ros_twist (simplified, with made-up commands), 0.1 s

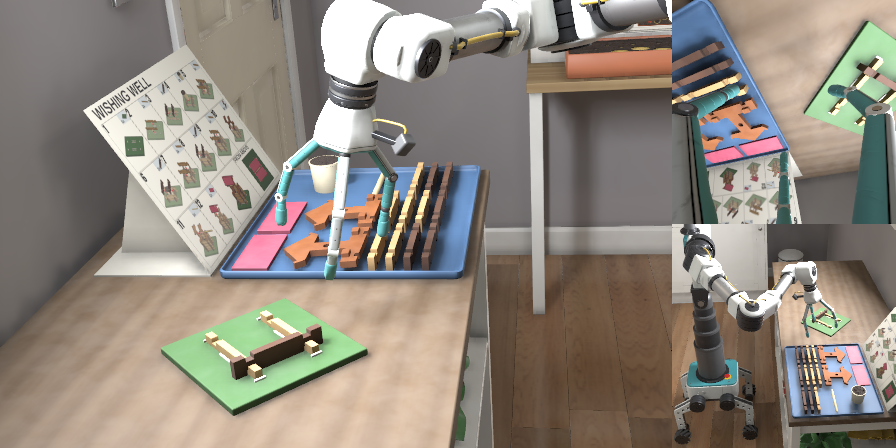R 574 -269 886, 24 -9 -97, 76 64 13, 148, tips 0 -80 199, 69 40 200, -70 40 200. Base. Camera 310 850 1383, 21 -90 -38, -98 -18 -10

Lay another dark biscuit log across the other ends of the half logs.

twist: {linear: {x: -0.089, y: -0.200, z: 0.002}, angular: {x: -0.07, y: 0.04, z: 0.55}}
gripper: {position: 0.148}
thumb: {thumb_x: 0.000, thumb_y: 0.000, thumb_z: 0.000}
index: {index_x: 0.000, index_y: 0.000, index_z: 0.000}
middle: {middle_x: 0.000, middle_y: 0.000, middle_z: 0.000}
cmd_vel: {linear: {x: 0.000, y: 0.000}, angular: {z: 0.00}}
